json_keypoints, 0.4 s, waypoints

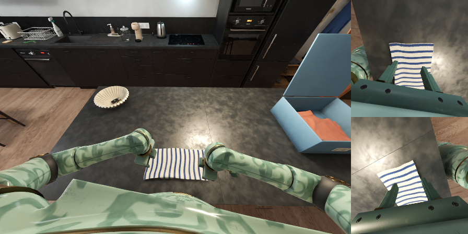R 280 -98 126, 8 1 -100, -99 6 -8, 60. L 285 178 124, 7 -1 -100, 100 -6 7, 60. Base. Head 10 50. Camera 91 13 713, 63 11 -77, 17 -99 0
{"right": {"points": [270.0, -99.7, 245.2, 319.6, -100.6, 128.9, 240.0, -95.6, 122.4]}, "left": {"points": [276.9, 179.6, 243.6, 325.0, 176.1, 126.7, 245.1, 180.8, 121.2]}, "base": [0.0, 0.0, 0.000], "head": [0.172, 0.872]}

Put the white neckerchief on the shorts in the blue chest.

{"right": {"points": [233.2, -60.3, 233.6, 271.8, -77.1, 114.3, 203.0, -36.2, 113.1]}, "left": {"points": [356.7, 148.0, 232.7, 389.8, 123.0, 113.1, 320.8, 163.8, 112.4]}}
